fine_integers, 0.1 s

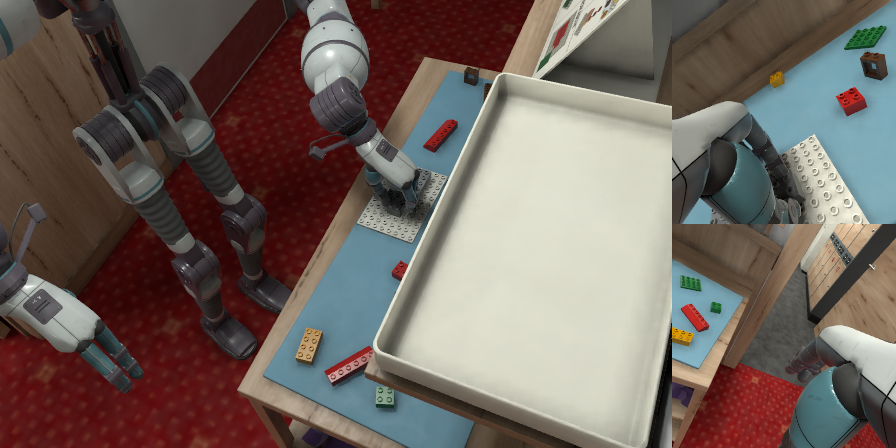R 426 -436 247, 1 1 -100, 100 1 1, 119, tips 21 -14 152, 30 130 154, 6 130 155. L 539 169 40, 3 0 -100, -98 -17 -3, 13, tips 22 -36 152, 23 -82 154, 9 -56 78. Base. Camera 1048 -470 1096, -44 40 -80, 78 62 -12
42631,-43612,24709,-22077,-22346,-120,11900,2135,-1351,15194,2992,12960,15360,577,13027,15451,53907,16932,4025,-23929,20071,-372,1266,2172,-3620,15243,2334,-8215,15414,866,-5636,7842,0,0,0

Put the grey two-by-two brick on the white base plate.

42795,-43553,24840,-22085,-22356,-131,11900,2126,-1344,15195,2996,12954,15362,572,13023,15453,53887,17036,3526,-23889,20036,-373,0,2323,-5401,14758,2565,-6460,14936,869,-5638,7832,-3,0,-1
